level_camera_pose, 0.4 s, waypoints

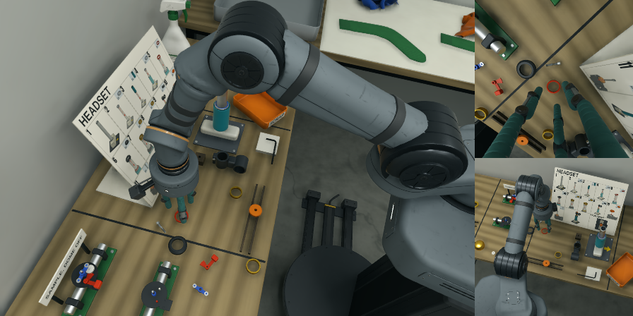R -82 740 375, 1 100 1, -97 1 23, 50. Base. Camera 792, 7 81 59, 100 -8 0
R480685344501600501403501523050 B500500500

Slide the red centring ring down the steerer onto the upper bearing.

R479694343500600500402500522051
